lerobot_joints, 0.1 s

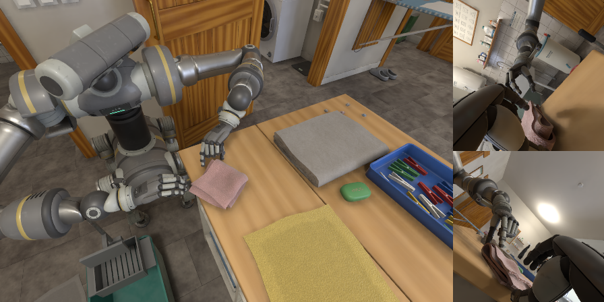R joints 117 43 -90 120 -135 -4 -152, 621 92 37, 14 79 -60, 10 59 80, 38, tips 13 14 104, 18 65 105, 3 65 105, -11 65 102, -23 67 92. L joints -29 83 75 138 113 -38 -50, 573 219 42, 40 -20 -89, -21 93 -31, 41, tips 13 -3 105, 13 -77 107, 5 -36 62, -8 -34 55, -18 -33 50. Torso joints 65. Camera 982 64 563, -60 30 -74, 44 90 0
{"right_j1.pos": 117.4, "right_j2.pos": 42.7, "right_j3.pos": -90.1, "right_j4.pos": 120.1, "right_j5.pos": -134.6, "right_j6.pos": -4.3, "right_j7.pos": -151.9, "right_grip.pos": 47, "right_thumb_x.pos": 12.8, "right_thumb_y.pos": 14.2, "right_thumb_z.pos": 104.3, "right_index_x.pos": 17.6, "right_index_y.pos": 64.6, "right_index_z.pos": 105.5, "right_middle_x.pos": 3.5, "right_middle_y.pos": 64.8, "right_middle_z.pos": 105.0, "right_ring_x.pos": -10.9, "right_ring_y.pos": 64.6, "right_ring_z.pos": 102.4, "right_little_x.pos": -23.4, "right_little_y.pos": 66.7, "right_little_z.pos": 92.1, "left_j1.pos": -29.0, "left_j2.pos": 82.8, "left_j3.pos": 75.2, "left_j4.pos": 138.3, "left_j5.pos": 113.4, "left_j6.pos": -38.3, "left_j7.pos": -50.3, "left_grip.pos": 51, "left_thumb_x.pos": 12.7, "left_thumb_y.pos": -3.0, "left_thumb_z.pos": 105.3, "left_index_x.pos": 12.9, "left_index_y.pos": -76.9, "left_index_z.pos": 106.6, "left_middle_x.pos": 5.1, "left_middle_y.pos": -36.3, "left_middle_z.pos": 61.9, "left_ring_x.pos": -8.1, "left_ring_y.pos": -33.5, "left_ring_z.pos": 55.2, "left_little_x.pos": -18.1, "left_little_y.pos": -33.0, "left_little_z.pos": 50.4, "t1.pos": 64.7}

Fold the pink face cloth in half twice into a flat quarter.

{"right_j1.pos": 117.4, "right_j2.pos": 42.7, "right_j3.pos": -90.1, "right_j4.pos": 120.1, "right_j5.pos": -134.6, "right_j6.pos": -4.3, "right_j7.pos": -151.9, "right_grip.pos": 47, "right_thumb_x.pos": 12.9, "right_thumb_y.pos": 14.9, "right_thumb_z.pos": 104.1, "right_index_x.pos": 17.5, "right_index_y.pos": 65.0, "right_index_z.pos": 105.5, "right_middle_x.pos": 3.5, "right_middle_y.pos": 64.9, "right_middle_z.pos": 104.9, "right_ring_x.pos": -10.9, "right_ring_y.pos": 64.7, "right_ring_z.pos": 102.4, "right_little_x.pos": -23.3, "right_little_y.pos": 66.3, "right_little_z.pos": 92.0, "left_j1.pos": -29.4, "left_j2.pos": 83.0, "left_j3.pos": 74.0, "left_j4.pos": 138.0, "left_j5.pos": 113.5, "left_j6.pos": -37.6, "left_j7.pos": -51.9, "left_grip.pos": 56, "left_thumb_x.pos": 12.7, "left_thumb_y.pos": 0.1, "left_thumb_z.pos": 104.9, "left_index_x.pos": 12.9, "left_index_y.pos": -78.9, "left_index_z.pos": 106.0, "left_middle_x.pos": 5.1, "left_middle_y.pos": -36.3, "left_middle_z.pos": 62.0, "left_ring_x.pos": -7.9, "left_ring_y.pos": -33.5, "left_ring_z.pos": 55.2, "left_little_x.pos": -18.1, "left_little_y.pos": -33.0, "left_little_z.pos": 49.4, "t1.pos": 64.7}
